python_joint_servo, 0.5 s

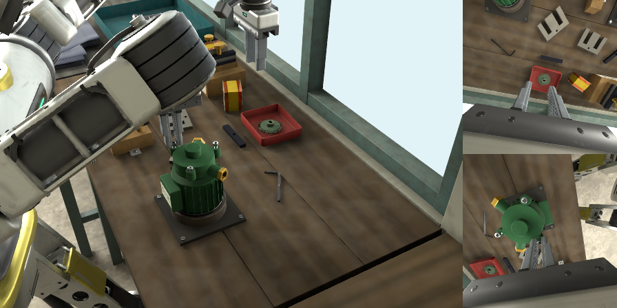R joints 118 -13 -103 93 -63 71 173, 289 137 161, 0 0 -100, -97 -25 0, 9. L joints 123 53 -119 88 109 -89 49, 476 322 216, 0 0 -100, -32 95 0, 34. Torso joints 372. Base. Camera 326 -605 679, 8 79 -60, 99 -12 -3
right.servo_j([2.051, -0.220, -1.806, 1.616, -1.095, 1.240, 3.015])
right.gripper.move(0.009)
left.servo_j([2.148, 0.929, -2.078, 1.542, 1.904, -1.553, 0.854])
left.gripper.move(0.034)
torso.move(0.372)
base.move(0.000, 0.000, 0.000)

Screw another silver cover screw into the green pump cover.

right.servo_j([1.998, -0.208, -1.767, 1.618, -1.153, 1.285, 2.610])
right.gripper.move(0.024)
